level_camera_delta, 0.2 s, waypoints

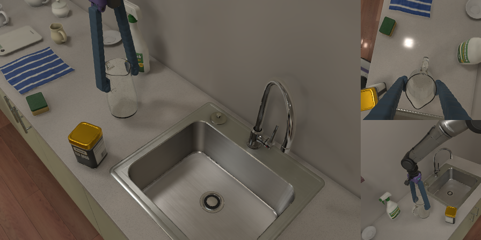R -205 701 862, 0 100 -1, 69 1 72, 94. Camera 864, 0 73 69, 100 0 0

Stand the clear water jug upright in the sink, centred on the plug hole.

R509465491501500500491
